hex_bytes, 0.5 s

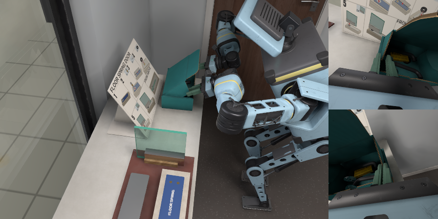R 161 864 1233, -91 36 19, 22 6 97, 2. L 124 861 1027, -86 49 12, 11 -4 99, 16. Base. Camera 972, 0 69 72, 100 0 0

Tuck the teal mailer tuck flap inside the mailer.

800800800800800800FFB8CB7C64DF60867FA41DB1800800800
